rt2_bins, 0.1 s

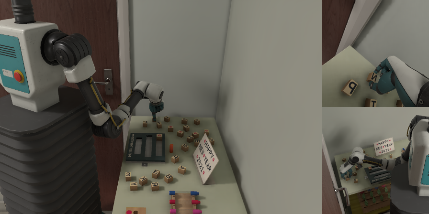R 484 -255 845, 5 -8 -100, 87 48 0, 12, tips 15 27 124, 15 65 126, 6 43 72, -10 40 63, -21 39 57. Base. Camera -671 -852 1583, 80 39 -46, 45 -89 2

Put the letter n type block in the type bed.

0 127 128 133 128 128 128 255 128 129 128 128 127 128 128 128 127 128 128 127 128 129 126 128 128 128
